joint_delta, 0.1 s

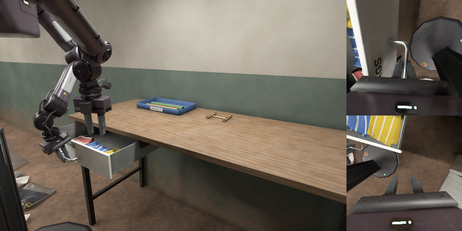R joints 63 49 -105 115 -60 -31 90, 315 -162 951, 3 5 -100, 86 -52 0, 36. L joints 35 7 -131 77 -39 -60 112, 147 82 746, 23 19 -96, -74 -61 -30, 12. Torso joints 945. Base. Camera 374 -869 1202, 28 92 -28, 96 -29 0

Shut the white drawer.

R500499500499500500500500 L514513499497494488493488
